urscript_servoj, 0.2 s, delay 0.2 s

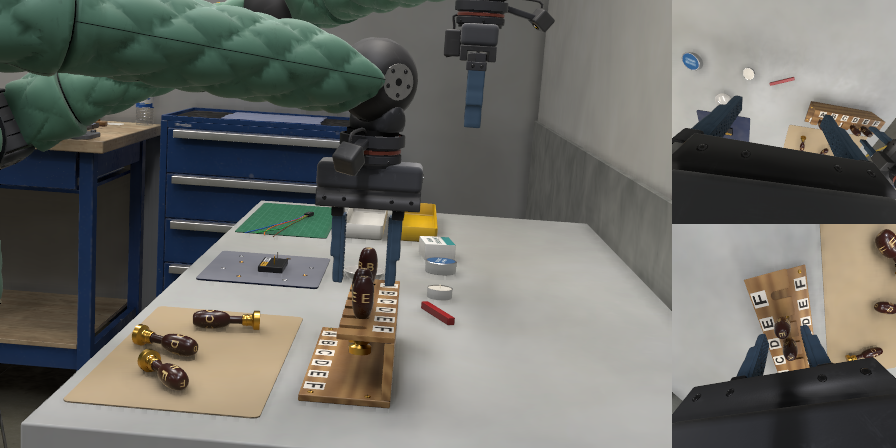R joints 126 50 -123 97 -69 83 -53, 802 -355 123, 0 1 -100, -100 -4 0, 46. L joints 117 12 -101 63 116 -97 50, 908 -45 282, 0 0 -100, 0 -100 0, 110. Torso joints 485. Camera 893 -1418 362, -11 98 -17, 99 13 6
servoj([2.2008, 0.8775, -2.1514, 1.6970, -1.2018, 1.4477, -0.9302]) # right
rq_move(149) # right
servoj([2.0422, 0.2015, -1.7680, 1.0909, 2.0173, -1.6949, 0.8728]) # left
rq_move(0) # left
set_torso([0.485])

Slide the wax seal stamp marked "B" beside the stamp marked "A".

servoj([2.2044, 0.7631, -2.1238, 1.7198, -1.1496, 1.4235, -0.8130]) # right
servoj([2.0416, 0.2003, -1.7683, 1.0890, 2.0172, -1.6951, 0.8722]) # left
